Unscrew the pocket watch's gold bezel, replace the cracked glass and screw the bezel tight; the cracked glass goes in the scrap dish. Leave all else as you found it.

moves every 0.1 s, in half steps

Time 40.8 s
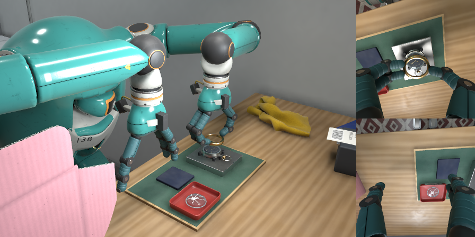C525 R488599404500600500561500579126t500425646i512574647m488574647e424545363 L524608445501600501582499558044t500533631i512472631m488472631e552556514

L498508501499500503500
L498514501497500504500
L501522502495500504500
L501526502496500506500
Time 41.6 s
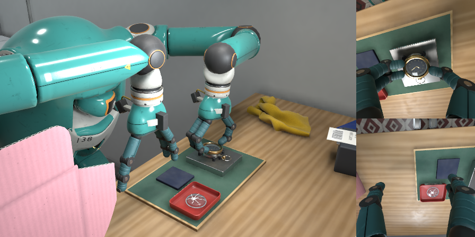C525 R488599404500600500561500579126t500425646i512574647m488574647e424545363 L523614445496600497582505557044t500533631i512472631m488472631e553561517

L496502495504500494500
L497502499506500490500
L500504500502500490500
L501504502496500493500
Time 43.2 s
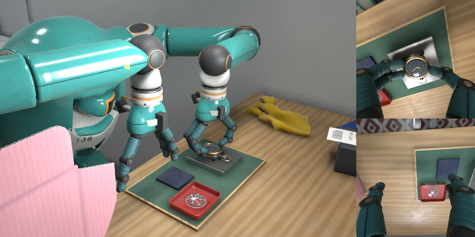C525 R488599403500600500561500579126t500425646i512574647m488574647e424545363 L523615445501600500591499541044t500534631i512472630m488472630e552561514

L501502502501592502500e500502500
L501502502503604501500
L501502502500608500500
L503502501500608500500
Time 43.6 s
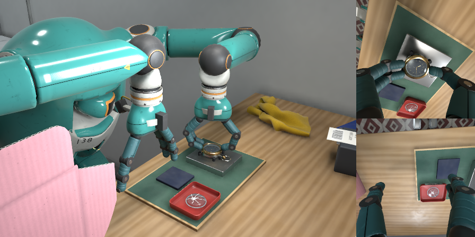C525 R488599403500600500561500579126t500425646i512574647m488574647e424545363 L523615446501600499594499466044t500533631i512472630m488472630e553562515

L503502501500608500500e499500503
L502502499502606499500
L502502499503608501500
L502502499501608502500
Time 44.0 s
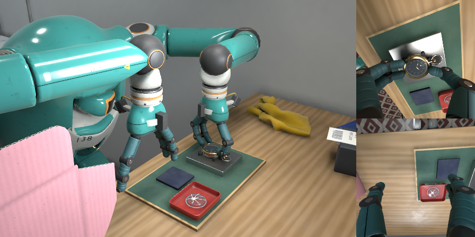C525 R488599403500600500561500579126t500425646i512574647m488574647e424545363 L523615446500600499542499409044t500533631i512472630m488472630e553562515

L502502499501608502500
L502502499500608500500
L502502499502608499500e501498502
L502502499502606499500
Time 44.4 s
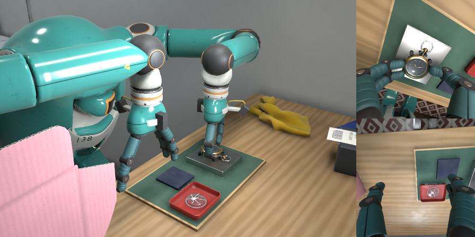C525 R488599404500600500561500579126t500425646i512574647m488574647e424545363 L524615446500600499464499407044t500533631i512472630m488472630e553563516

L501502497502606499500
L501502497501608502500
L501502497501608502500
R500500500 L501502497502608499500
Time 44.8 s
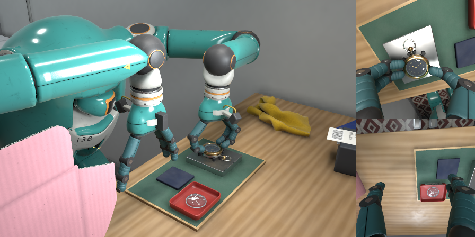C525 R488599403500600500561500579126t500425646i512574647m488574647e424545363 L524615446499600499408498460044t500533631i512472630m488472630e553564515

L499500498502608499500
L499502498500608500500e499498498
L499502498500606500500
L499500498500608500500
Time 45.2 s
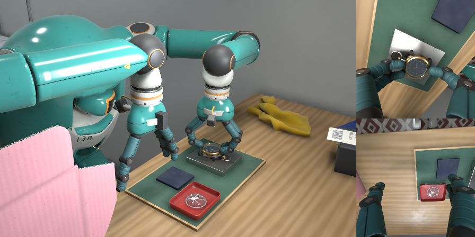C525 R488599404500600500561500579126t500425646i512574647m488574647e424544363 L524615445499600500407499538044t500533631i512472630m488472630e553564515

L499500498502608499500
L499502498502608499500
L497502499500608500500
L497500499500608500500
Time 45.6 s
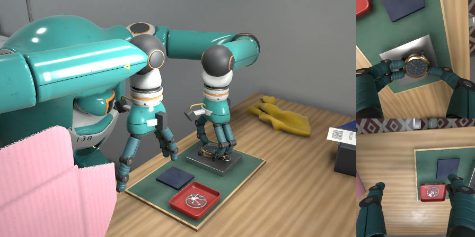C525 R488599404500600500561500579126t500425646i512574647m488574647e424544363 L524615445500600500462499593044t500533631i512472630m488472630e552566514

L497500499500604500500
L497500499500586500500e500496500
L500500500500562500500t500489496i500509496m500508497
L500500500500534500500t500496499i500503499m500503499
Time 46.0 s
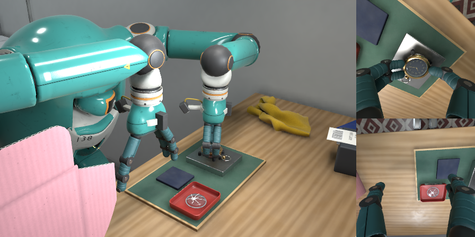C525 R488599404500600500561500579126t500425646i512574647m488574647e424544363 L523615445500600500518500598044t500534631i512472630m488472630e552566514

Lt500501501i500499500m500499500
Lt500502502i500498500m500498500
Lt500504505i500496500m500496500
Lt500504506m500496501
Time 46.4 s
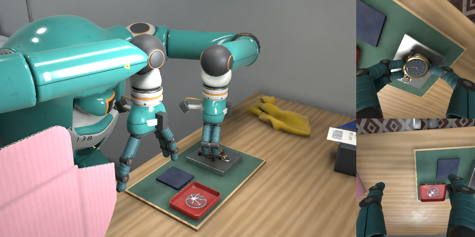C525 R488599404500600500561500579126t500425646i512574647m488574647e424544363 L523615445500600500519500598050t500537634i512470630m488470630e552566514

Lt500504505
Lt500500501i500496504m500496504
Lt500497496i500496504
Lt500497497
L500500500500496500500t500498497
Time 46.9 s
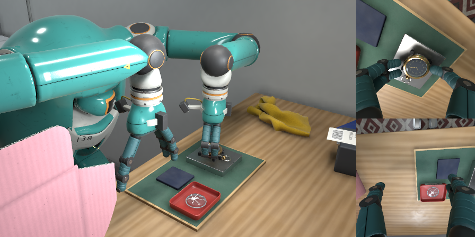C525 R488599404500600500561500579126t500425646i512574647m488574647e424544363 L523615445500600500519500598054t500536634i512465634m488465634e552566514

L501500502500478500500t500499498
L501500502500454500500t500500499
L501498502498424501500
L500498500497402499500
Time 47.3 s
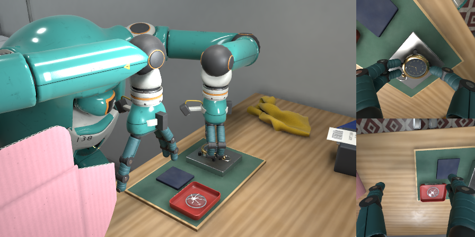C525 R488599404500600500561500579126t500425646i512574647m488574647e424544363 L523615445500600500495500600054t500536633i512465634m488465634e552566514

L500498500499394498500
L500498500500390500500e501490502
L502498499498388501500
L503500501500390500500
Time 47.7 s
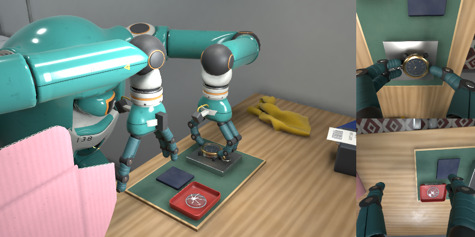C525 R488599403500600500561500579126t500425646i512574647m488574647e424545363 L524614445500600500419500559054t500536633i512465634m488465634e553564514

L501500502500390500500
L498500501499392498500
L500500500499390498500
L500500500500390500500
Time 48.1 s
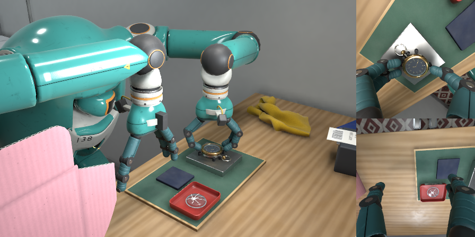C525 R488599403500600500561500579126t500425646i512574647m488574647e424545363 L524614445500600500402500482054t500536633i512465634m488465634e552564514

L500500500498388501500e500494500
L500500500497390499500
L500500500499392498500
L498500501500392500500
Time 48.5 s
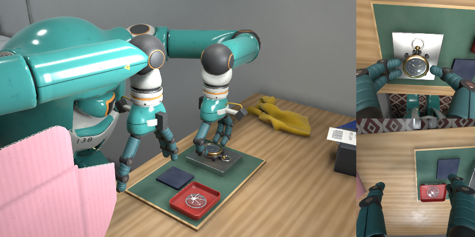C525 R488599404500600500561500579126t500425646i512574647m488574647e424545363 L524614446500600500447500415054t500536633i512465634m488465635e553563515

L498500501500390500500
L500500500500390500500e500488504
L500500500500390500500
L499500498497388499500
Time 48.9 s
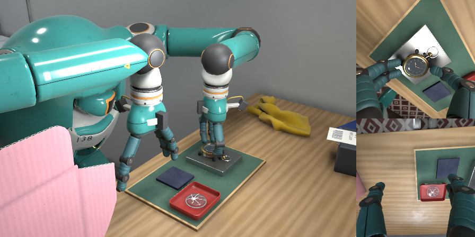C525 R488599403500600500561500579126t500425646i512574647m488574647e424544363 L524614446500600500524500403054t500536633i512465634m488465635e552561515

L500504500499388498500
L500500500500390500500
L500500500500390500500
L500502500500394500500
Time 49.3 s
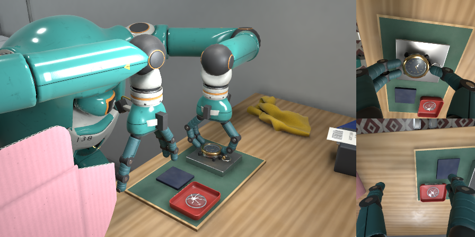C525 R488599404500600500561500579126t500425646i512574647m488574647e424544363 L523615446500600500582500443054t500536633i512465634m488465635e552562515

L500502500500412500500
L499502498500436500500t500497498i500505496m500504496e500492500
L499500498499466498500t500495496m500505496
Li500505497m500505497
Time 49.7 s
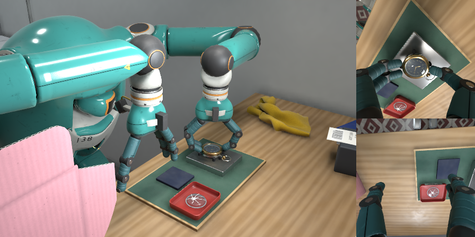C525 R488599404500600500561500579126t500425646i512574647m488574647e424545363 L523615445500600500600500499049t500534631i512468632m488468632e552560514

Lt500499499i500504499m500504499
Lt500503503i500505500m500505500
Li500505500m500505500
Li500500499m500502500
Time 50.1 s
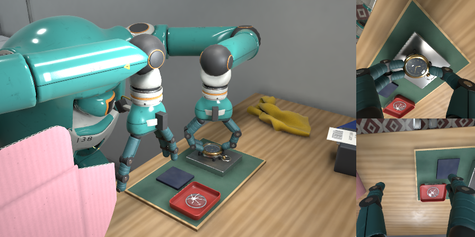C525 R488599403500600500561500579126t500425646i512574647m488574647e424545363 L523615445500600500600500499046t500535632i512472631m488473631e552560515

Lt500495498i500502499m500502499
L503502501t500493497
Lt500493496i500505499m500505498
Li500506498m500506498
Li500507498
Lt500494498m500507498
L500500500500502500500t500493498i500507498
L500500500500518500500
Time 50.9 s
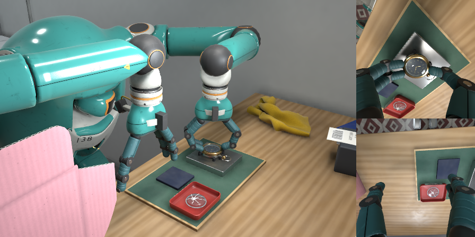C525 R488599403500600500561500579126t500425646i512574647m488574647e424545363 L523615445500600500600500498044t500533631i512471631m488472631e552560515

L500502500500540500500t500492497i500508497m500508497
L500502500500570500500
L500502500501594502500
L500502500501606502500t500490497i500510497m500509497
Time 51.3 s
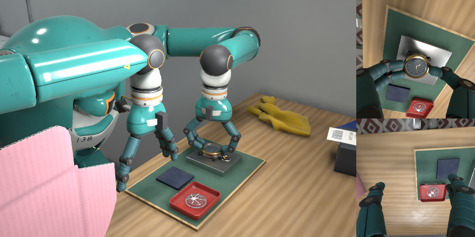C525 R488599404500600500561500579126t500425646i512574647m488574647e424545363 L523615446500600500588500452044t500533631i512471630m488472631e552562515

L502502499500608500500
L502502499500610500500t500489496m500510496e500500500
L502502499502610499500i500511496m500511496
L502502499502608499500
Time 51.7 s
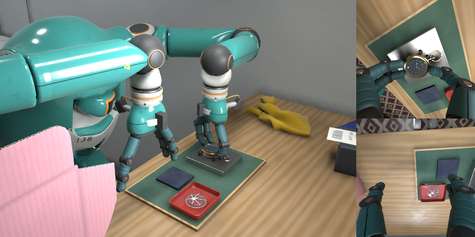C525 R488599404500600500561500579126t500425646i512574647m488574647e424545363 L523615446500600500526500403044t500533631i512471631m488472631e553562515

L502502499501610502500t500488496i500512495m500512495
L502502499501610502500
L500502500500610500500t500487496i500513495m500513495
L500502500500608500500e499500498
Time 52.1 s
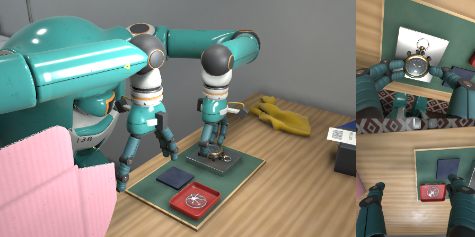C525 R488599404500600500561500579126t500425646i512574647m488574647e424545363 L524615446500600500448500415044t500533631i512472630m488472631e553564515

L500502500502610499500
L499502498502610499500
L499502498501610502500
L499502498501610502500
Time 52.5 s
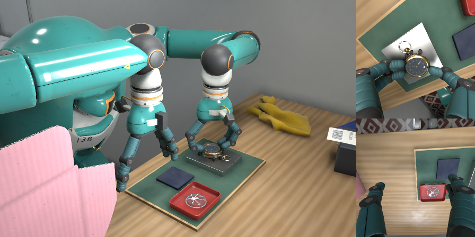C525 R488599404500600500561500579126t500425646i512574647m488574647e424545363 L524615446500600500402500479044t500533631i512472630m488473631e553564515

L499502498502610499500e500498500
L499502498502610499500
L499502498501610502500
L498502501501610502500
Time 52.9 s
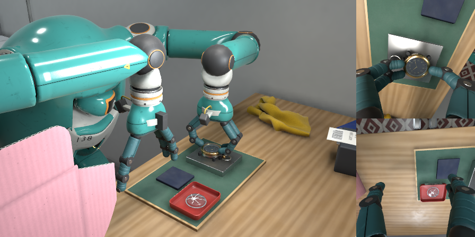C525 R488599404500600500561500579126t500425646i512574647m488574647e424544363 L524615445500600500418500557044t500534631i512472630m488473631e553565515

L498502501500606500500
L497502499502590499500
L498502501502574499500
L500502500500550500500
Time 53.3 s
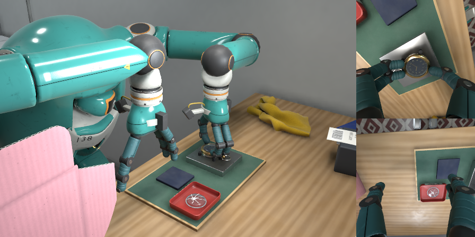C525 R488599403500600500561500579126t500425646i512574647m488574647e424545363 L524615445500600500471500596044t500534631i512472630m488473631e552566514

L500502500500530500500
L498502501500514500500
L498502501500506500500
hold
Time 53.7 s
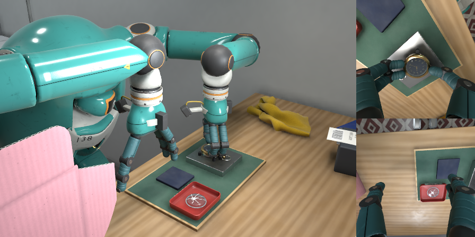C525 R488599403500600500561500579126t500425646i512574647m488574647e424544363 L524615445500600500484500599044t500534631i512472630m488473631e552566514

hold
Lt500493498i500506498m500506498
Lt500501500i500501500m500501500
Lt500502502i500499500m500498500
Lt500503504i500497500m500497500
Lt500503506i500496501m500495500
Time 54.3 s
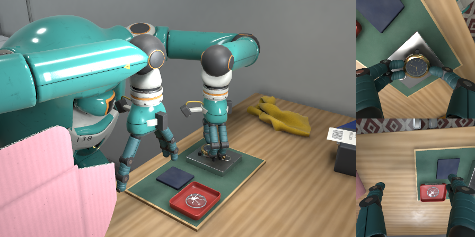C525 R488599404500600500561500579126t500425646i512574647m488574647e424545363 L524615445500600500485500599047t500536633i512471630m488472631e552566514

Lt500502504
Lt500499499i500495504m500495504
Lt500501499m500496504
Lt500501498
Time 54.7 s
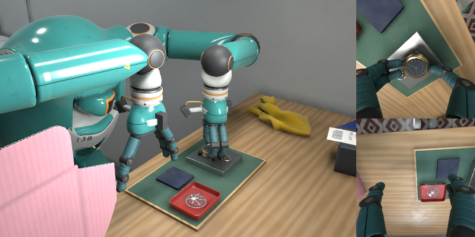C525 R488599404500600500561500579126t500425646i512574647m488574647e424544363 L524615445500600500485500599054t500536635i512466634m488466634e552566514

Lt500499498
L500490500500496500500t500499499
L501476502500490500500
L502450508500480500500t500504506i500492511m500492510e501468506
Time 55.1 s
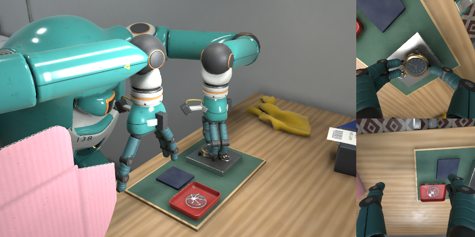C525 R488599403500600500561500579126t500425646i512574647m488574647e424544363 L524613445500600500482500598054t500536634i512465634m488465635e552565514

L503424521500470500500t500514511i500488511m500488511e501454515
L504414536500464500500t500523511i500477510m500477510e501438535
Re500498500 L506418553500460500500t500526506i500479504m500479504e498428555
L508434563500462500500t500524503i500478502m500478502e498444563
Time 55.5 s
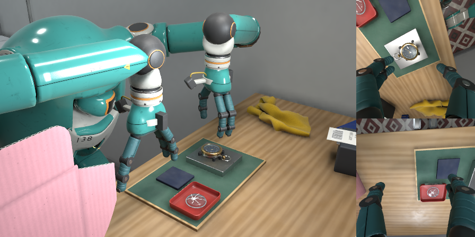C525 R488599403500600500561500579126t500425646i512574647m488574647e424545363 L525596453500600500457500590097t500557646i512443647m488443647e552552521

L509450564500468500500
L507466555500474500500t500507500i500491500m500491500
L506480539501482502500t500504498i500495499m500495499
L503492521501492502500t500503499
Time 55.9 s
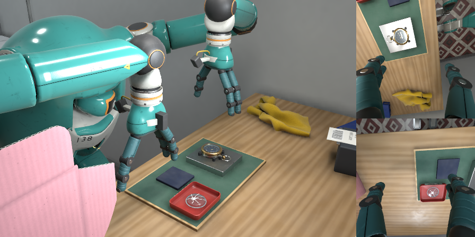C525 R488599404500600500561500579126t500425646i512574647m488574647e424545363 L526588464500600499440501580126t500572646i512428647m488428647e552547533

L502500508
Li500499500m500499500
L500500500502500499500
hold
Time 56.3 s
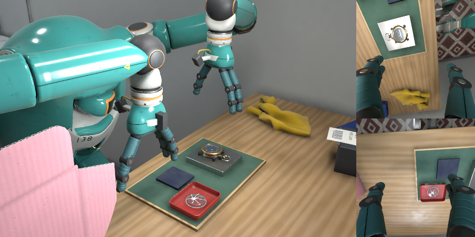C525 R488599403500600500561500579126t500425646i512574647m488574647e424545363 L526588465500600500439500579126t500576645i512426646m488426646e552547534

hold
hold
hold
hold
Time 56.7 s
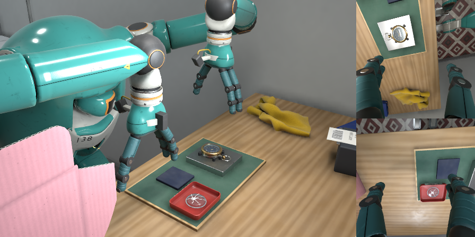C525 R488599404500600500561500579126t500425646i512574647m488574647e424545363 L526588465500600500439500579126t500575646i512426647m488426647e552547534

hold
hold
hold
hold
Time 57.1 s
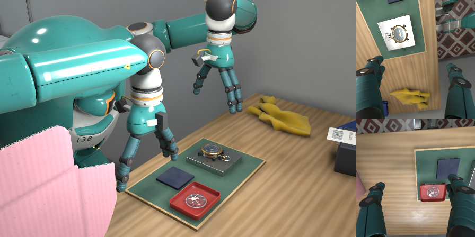C525 R488599404500600500561500579126t500425646i512574647m488574647e424545363 L526588465500600500439500579126t500575646i512426647m488426647e552547534

done
